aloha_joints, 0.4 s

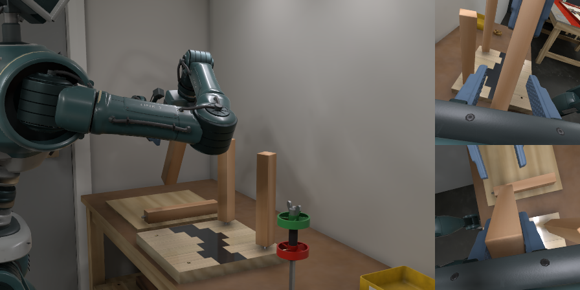R joints 77 16 -65 96 -93 83 -15, 439 70 282, 0 50 -87, 100 1 0, 34. L joints 25 50 -20 101 -59 71 -64, 445 172 245, 7 -95 -30, -100 -9 4, 58. Torso joints 439. Base. Camera -154 -1319 549, 44 88 -20, 89 -45 0
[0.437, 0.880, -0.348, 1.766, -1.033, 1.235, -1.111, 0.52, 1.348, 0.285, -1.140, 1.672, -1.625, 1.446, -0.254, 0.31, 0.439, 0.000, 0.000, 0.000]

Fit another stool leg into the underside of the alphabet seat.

[0.368, 1.004, -0.373, 1.914, -1.209, 0.990, -0.812, 0.52, 1.404, 0.236, -1.242, 1.795, -1.654, 1.638, -0.053, 0.00, 0.439, 0.000, 0.000, 0.000]
